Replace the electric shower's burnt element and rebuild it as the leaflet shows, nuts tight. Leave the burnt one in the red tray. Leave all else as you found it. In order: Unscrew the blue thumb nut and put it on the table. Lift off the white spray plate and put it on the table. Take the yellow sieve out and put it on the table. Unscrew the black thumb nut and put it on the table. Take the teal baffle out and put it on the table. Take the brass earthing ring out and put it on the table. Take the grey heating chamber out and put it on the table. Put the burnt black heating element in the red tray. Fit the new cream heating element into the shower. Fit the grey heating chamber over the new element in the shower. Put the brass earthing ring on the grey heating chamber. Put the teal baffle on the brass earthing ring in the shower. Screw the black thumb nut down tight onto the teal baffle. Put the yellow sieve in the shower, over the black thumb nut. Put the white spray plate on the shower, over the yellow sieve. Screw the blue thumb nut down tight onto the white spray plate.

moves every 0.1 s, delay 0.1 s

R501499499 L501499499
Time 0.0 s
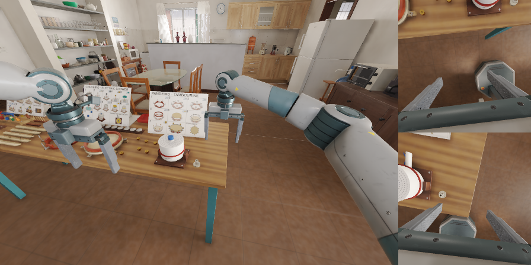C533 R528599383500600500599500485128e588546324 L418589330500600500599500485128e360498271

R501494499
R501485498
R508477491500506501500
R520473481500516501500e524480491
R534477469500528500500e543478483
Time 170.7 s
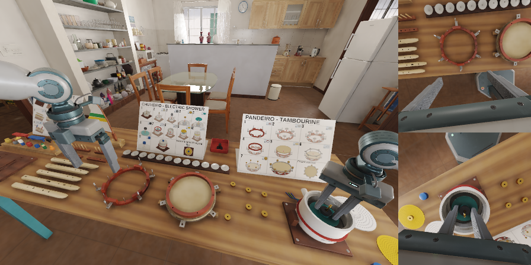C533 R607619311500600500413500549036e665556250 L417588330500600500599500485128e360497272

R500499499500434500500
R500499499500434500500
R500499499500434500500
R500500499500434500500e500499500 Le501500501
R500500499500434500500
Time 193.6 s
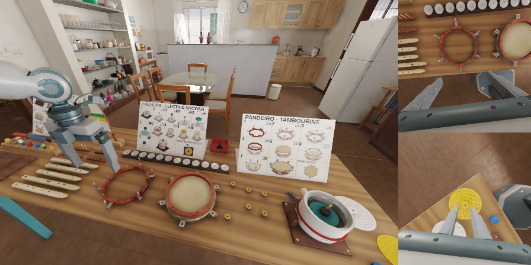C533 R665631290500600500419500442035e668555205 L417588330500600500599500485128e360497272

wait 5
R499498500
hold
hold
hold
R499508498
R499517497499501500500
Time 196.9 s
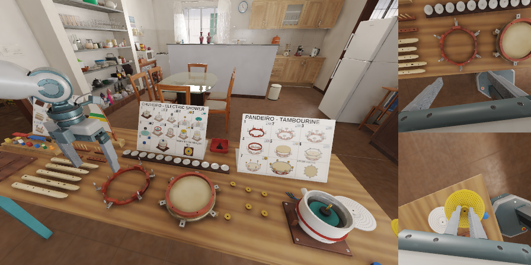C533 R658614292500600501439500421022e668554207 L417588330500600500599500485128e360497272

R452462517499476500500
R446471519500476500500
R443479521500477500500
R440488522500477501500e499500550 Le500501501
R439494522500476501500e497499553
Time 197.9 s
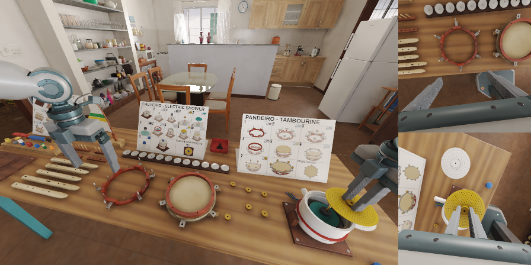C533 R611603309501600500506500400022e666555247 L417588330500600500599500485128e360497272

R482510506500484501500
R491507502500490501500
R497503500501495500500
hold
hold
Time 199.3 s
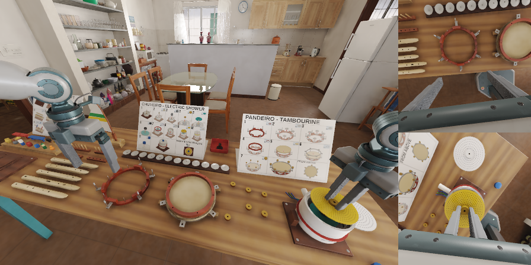C533 R607606311500600500521500402022e665557251 L417588330500600500599500485128e360498272

R500510499
R500515499
R500518499
R500519499
R500517499
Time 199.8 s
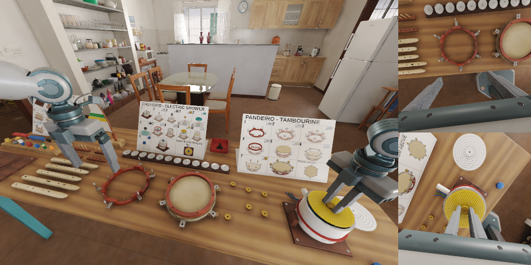C533 R607613311500600500521500402022e665559251 L417588330500600500599500485128e360498272

R500512499e500501499
R500506499
hold
R500500499500500500500
hold
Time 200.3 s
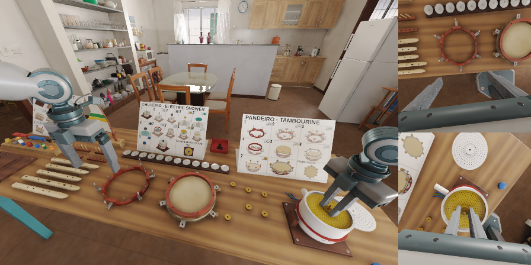C533 R607616311500600500521500402022e665560250 L417589330500600500599500485128e360498272

hold
R500500499500500500511
hold
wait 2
R499497499
R499492499
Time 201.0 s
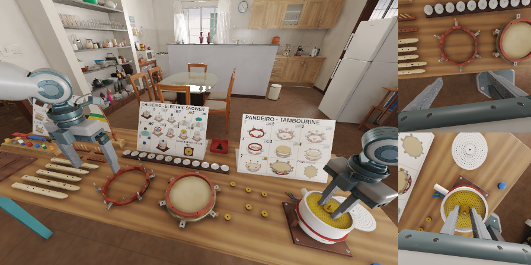C533 R607616311500600500521500402033e665560250 L417589330500600500599500485128e360498272

R500482499
R500471499
R510466502500497500500
R528468507500493500500
R546476511500487500500
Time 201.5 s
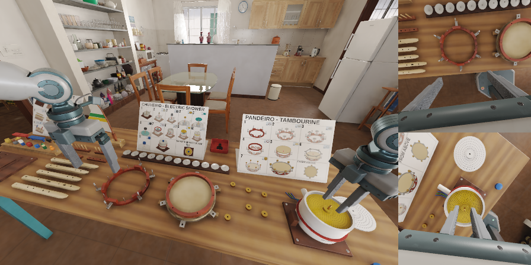C533 R610605312500600500525500403033e665557250 L417589330500600500599500485128e360498272

R558486514500482500500
R563496515500478500511
R565504515500477500500
R563513515500476499500
R560522514501476499500
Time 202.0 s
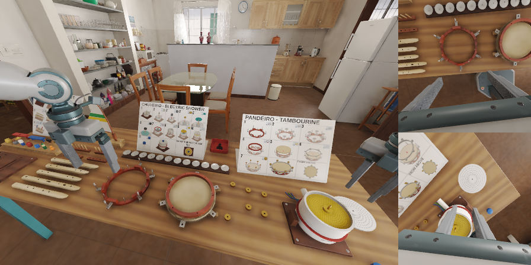C533 R636604319499600499553500415044e667557242 L417589330500600500599500485128e359498272

R553534513501476498500
R544546510501476499500
R532551507501476499500e501509496
R520551504501476499500
R511543503501478498500
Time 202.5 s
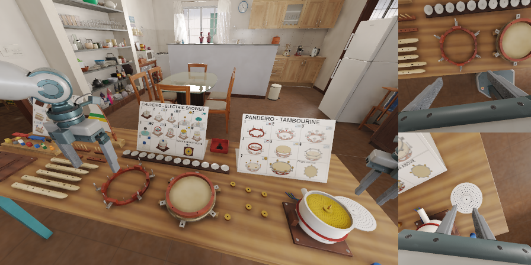C533 R653621323499600499579501439044e667560239 L417588330500600500599500485128e359497272

R504531501501481499500
R501519500501487499500
R500509499
R500503499500497499500
hold
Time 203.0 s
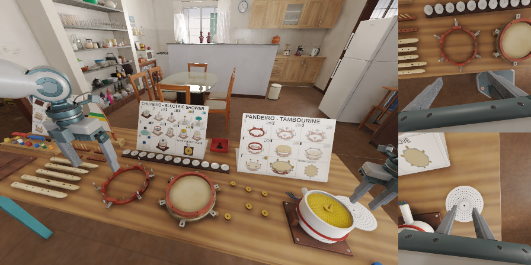C533 R655630324500600500589500455044e667562239 L417587330500600500599500485128e359497272

hold
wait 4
R498499499
hold
hold
hold
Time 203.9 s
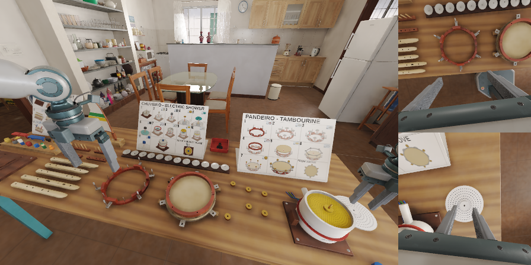C533 R654630324500600500589500455044e667562240 L417587330500600500599500485128e360497272

R500507499
R500516499
R500525499
R500528500
R500524499
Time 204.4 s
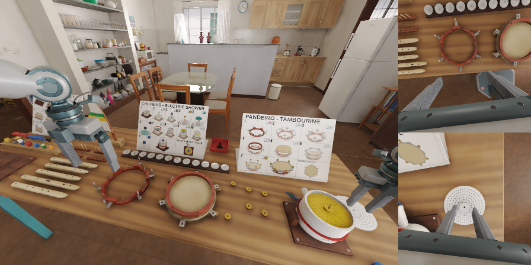C533 R655637324500600499589500455044e667564240 L417587330500600500599500485128e360497272

R500517499501500500500
hold
R499503499
hold
R499499499500500500460
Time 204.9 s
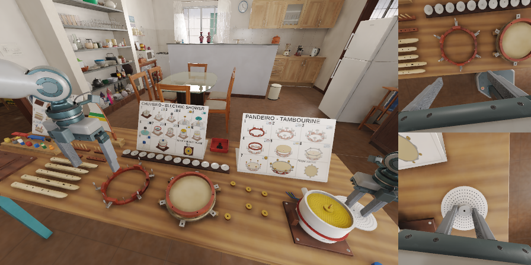C533 R655642324500600500589500455044e667565240 L417587330500600500599500485128e360497272

R499499499500500500460
R500499499500500500468
hold
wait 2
R499491500
R499482500
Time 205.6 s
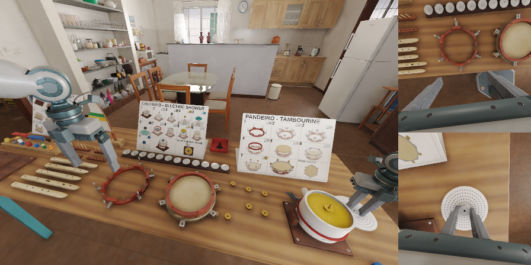C533 R655642324500600500589500455030e667565240 L417587330500600500599500485128e359497272

R498465499500498500500
R497452499500497500500
R493442497500495500500
R488438496500494500500
R479439494500492500500
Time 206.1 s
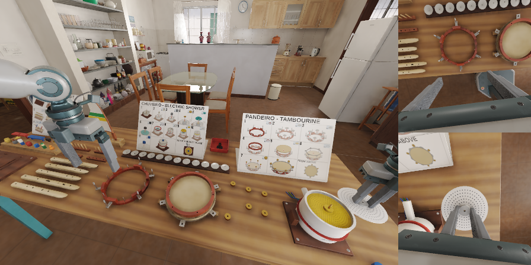C533 R653622323500600501591500459030e667560239 L417587330500600500599500485128e359497272

R471443492499492500500e500483507
R461451489499492500500e498486509
R452460487499492500500
R445472484500492501500
R440482483500493501500
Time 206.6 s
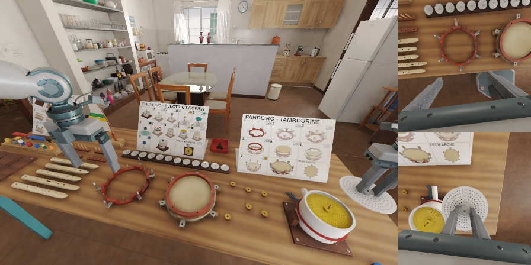C533 R634602318501600501596500472030e667556242 L417588330500600500599500485128e360497272

R438491483499493501500
R438498483499492501500
R443504484499492501500
R452508486499492501500
R466510490499494501500
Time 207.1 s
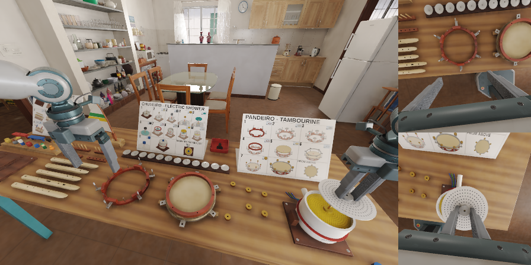C533 R610602312501600500598499483030e665556250 L417588330500600500599500485128e360497272

R479511494500495501500e499501507
R490508497
R496504498
hold
hold
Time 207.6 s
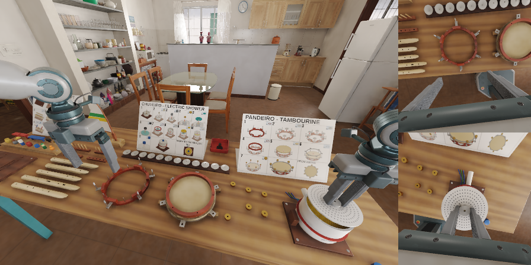C533 R606605311500600500599500486030e665556251 L417588330500600500599500485128e360497272

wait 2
R500502499
R500505499
R500511499
R500516499
R500516499
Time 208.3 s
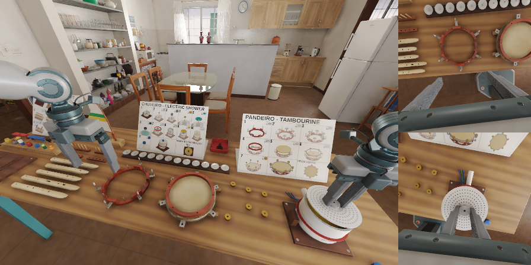C533 R607609311500600500599500486030e665557251 L417588330500600500599500485128e360497272

R500513498
hold
hold
hold
R499500500500499500510
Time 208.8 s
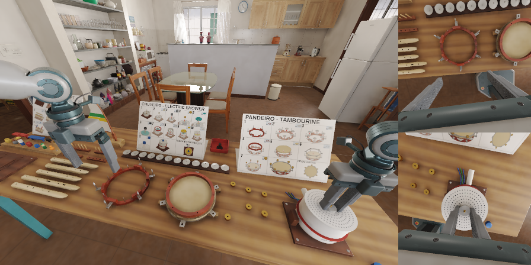C533 R607612311500600500599500486030e665559250 L417588330500600500599500485128e360497272

hold
hold
R500499499
R500497498
R500486498
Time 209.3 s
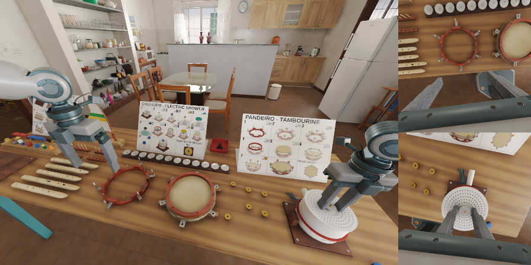C533 R606612311500600500599500487040e665559250 L417588330500600500599500485128e360497272

R502475497
R514470485
R528472470
R540482457
R546493450500500500503
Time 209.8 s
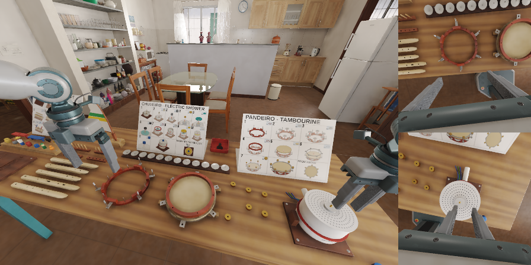C533 R614602303500600500599500487040e668555239 L417588330500600500599500485128e360497272

R547507449
R545520452
R539535459
R531546466
R521551476
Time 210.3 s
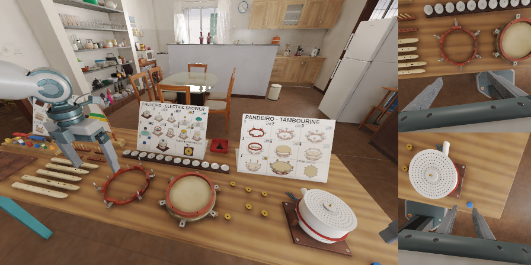C533 R632613284499600500599501487043e668553208 L417588330500600500599500485128e360498272

R512550485
R506540493
R502528497
R501515498
hold
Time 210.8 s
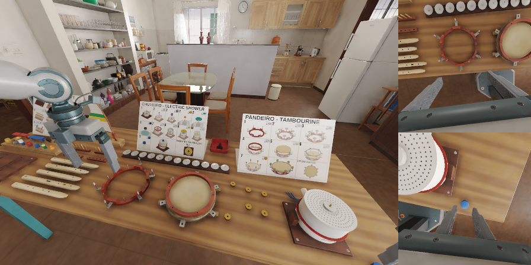C533 R636629281500600500599500487043e667553202 L417588330500600500599500485128e360497272

hold
R499499499
hold
hold
R500505500
R500512499
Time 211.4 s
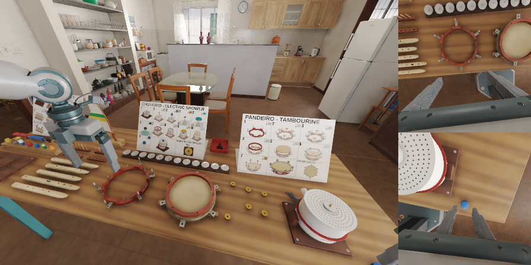C533 R636630281500600500599500487043e667553202 L417588330500600500599500485128e360497272

R499522499
R499528500
R499529499
R500525499
R500518499
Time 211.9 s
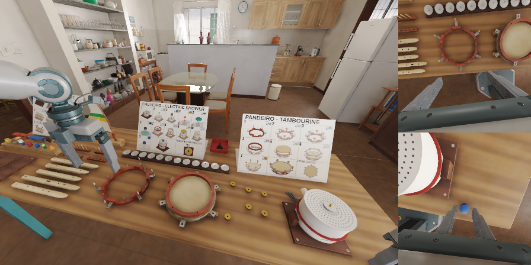C533 R636642281500600500599500487043e668554204 L417588330500600500599500485128e360497272

R500511500
R499505499
R499502499
hold
R500499499500500500460
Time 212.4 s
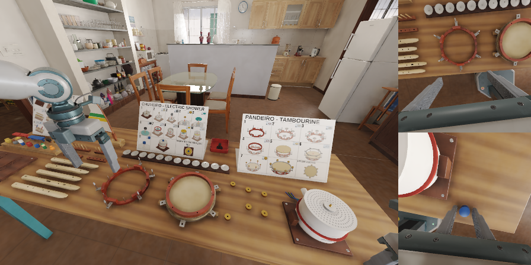C533 R636644281500600500599500487043e668554205 L417588330500600500599500485128e360497272

R500499499500500500460
R500499499500500500471
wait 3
R499491500
R499480500
R499463500
